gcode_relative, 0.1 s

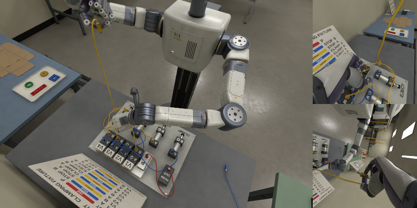R 488 -166 615, 63 52 -58, -64 77 0, 2, tips 17 34 106, 18 57 108, 7 45 62, -10 44 56, -22 42 51. L 551 -105 211, -38 -34 -86, -76 65 7, 21, tips 15 -22 124, 15 -72 125, 6 -44 74, -10 -41 66, -22 -39 59. Base. Camera 814 211 897, -51 -26 -82, -50 87 3

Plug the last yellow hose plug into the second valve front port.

T1 G91 G1 X0.0 Y0.0 Z0.0 A0.0 B0.0 C0.0 S0.0
T2 G91 G1 X2.2 Y-8.0 Z-0.7 A-1.0 B1.5 C-1.6 S20.4
